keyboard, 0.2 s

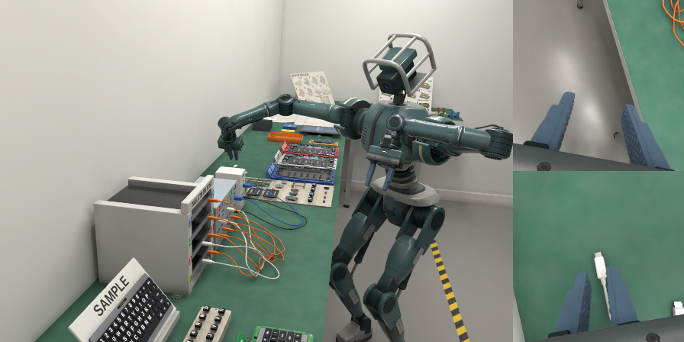R -84 668 2218, 17 86 48, 95 0 -33, 18. L 408 516 1461, -31 87 -39, -78 0 62, 50. Base. Camera 1544, 1 31 95, 100 -4 0

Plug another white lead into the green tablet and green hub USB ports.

R> d2 f11 w6
